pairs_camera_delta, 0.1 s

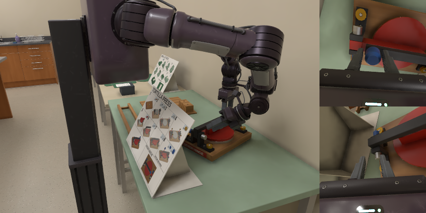R 217 87 964, -71 47 53, 68 25 69, 31. L 325 27 1128, 2 93 37, -70 27 -66, 42. Base. Camera 1396, -2 -93 -37

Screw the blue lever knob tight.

R: position x=+0 y=+0 z=+0 rotation rx=-0.1 ry=+0.0 rz=+0.0 | L: position x=+0 y=+0 z=+0 rotation rx=-0.6 ry=-25.4 rz=-10.0 grip=+1 | base forward=+0 left=+0 turn_left=+0.0
